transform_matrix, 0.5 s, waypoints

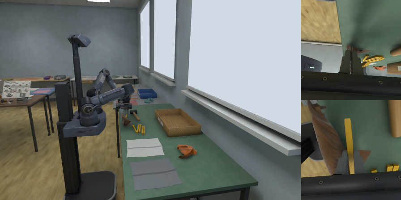R 374 139 78, -1 -1 -100, 99 -12 -1, 11. L 329 258 64, 2 -75 -66, 100 3 0, 2. Base. Camera 312 -1622 688, 17 95 -25, 99 -17 0
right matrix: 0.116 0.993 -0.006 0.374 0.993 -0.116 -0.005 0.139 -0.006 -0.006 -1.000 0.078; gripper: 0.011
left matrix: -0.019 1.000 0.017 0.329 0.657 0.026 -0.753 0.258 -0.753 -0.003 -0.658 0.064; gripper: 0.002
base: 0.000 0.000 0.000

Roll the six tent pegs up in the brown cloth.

right matrix: 0.116 0.993 -0.007 0.374 0.993 -0.116 -0.006 0.139 -0.007 -0.006 -1.000 0.078; gripper: 0.000
left matrix: -0.019 1.000 0.017 0.332 0.658 0.025 -0.753 0.271 -0.753 -0.003 -0.658 0.065; gripper: 0.000
